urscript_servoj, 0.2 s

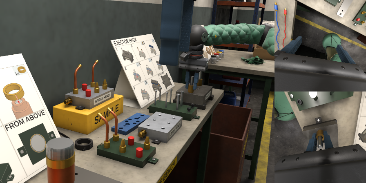R joints 132 72 -121 131 -75 90 -25, 547 -358 90, 0 0 -100, 98 -18 0, 22. L joints 148 73 -109 115 -58 116 -133, 515 452 351, 0 0 -100, 0 -100 0, 110. Torso joints 505. Camera 465 835 403, 25 -93 -28, -96 -27 4
servoj([2.3121, 1.2627, -2.1058, 2.2883, -1.3037, 1.5660, -0.4280]) # right
rq_move(205) # right
servoj([2.5805, 1.2791, -1.8992, 2.0113, -1.0202, 2.0190, -2.3296]) # left
rq_move(0) # left
set_torso([0.505])

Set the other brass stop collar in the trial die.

servoj([2.3093, 1.2627, -2.1057, 2.2890, -1.3051, 1.5652, -0.4273]) # right
rq_move(163) # right
